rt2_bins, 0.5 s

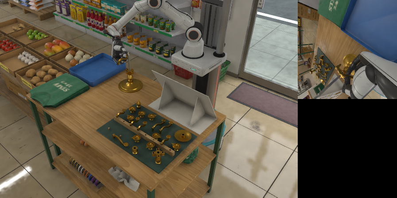R 486 -294 998, 15 99 -4, 40 -10 -91, 0, tips 24 54 153, 26 79 156, 9 64 89, -15 61 80, -31 59 72. Base. Camera 1674 1130 2041, -56 -56 -61, -70 71 -1

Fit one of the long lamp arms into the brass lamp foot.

0 91 138 146 147 143 99 255 128 128 128 128 128 128 128 128 128 128 128 128 128 128 128 128 128 128
